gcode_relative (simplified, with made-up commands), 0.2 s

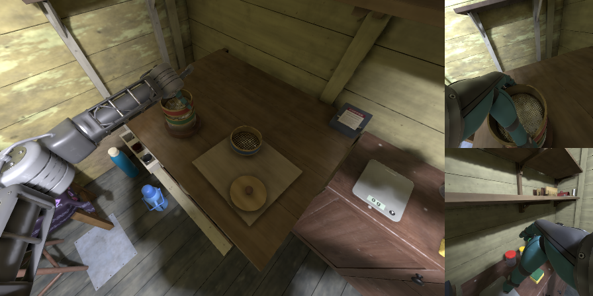R 425 -449 353, 64 -33 -69, -13 -93 34, 96, tips 15 -12 123, 21 106 124, 4 106 125, -13 107 122. L 756 278 145, 29 -18 -94, -54 -84 -1, 96, tips 16 23 117, 21 -114 119, 4 -115 121, -13 -112 119. Head 9 56. Camera 230 11 619, 56 9 -83, 16 -99 0

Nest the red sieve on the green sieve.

T2 G91 G1 X-0.6 Y-1.5 Z-6.5
T2 M100 (thumb) -1.1 0.9 0.1
